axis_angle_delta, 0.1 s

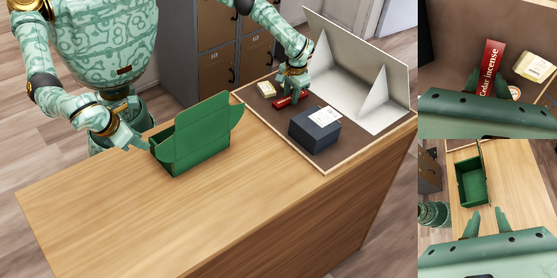R 622 -173 207, 1 59 -81, 100 0 1, 33. L 580 420 33, 0 1 -100, -100 4 0, 33. Base. Camera 1380 -480 1052, -57 39 -72, 57 82 0

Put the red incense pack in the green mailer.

right position: 0.0 0.0 0.0
left position: 0.1 -0.1 3.1; rotation: -0.31 -0.94 -0.16 0.1; gripper: 2.8
base: 0.0 0.0 0.0
